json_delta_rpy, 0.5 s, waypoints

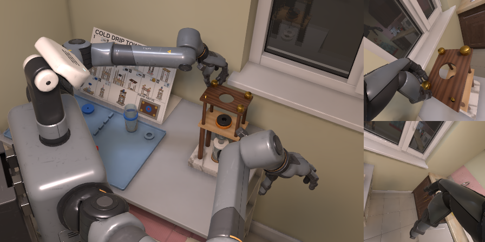R 542 -224 1337, 0 0 -100, 100 0 0, 96, tips 17 -13 122, 29 106 123, 6 107 125, -18 107 121. L 650 352 1162, -1 0 -100, -100 -5 1, 27, tips 17 -25 124, 25 -69 125, 6 -68 124, -13 -41 61. Base. Camera -14 -780 2315, 30 62 -72, 91 -40 3

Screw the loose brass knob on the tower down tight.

{"right": {"position": {"x": 0.3, "y": -0.2, "z": 0.0}}, "left": {"position": {"x": 1.8, "y": -0.4, "z": -1.3}, "rotation": {"roll": 0.2, "pitch": -0.5, "yaw": 55.7}, "grip": 0.29, "thumb": {"thumb_x": 0.1, "thumb_y": 0.2, "thumb_z": 0.0}, "index": {"index_x": 0.1, "index_y": 0.3, "index_z": 0.2}, "middle": {"middle_x": 0.0, "middle_y": 0.6, "middle_z": 0.0}, "ring": {"ring_x": 0.0, "ring_y": 0.0, "ring_z": 5.0}}}
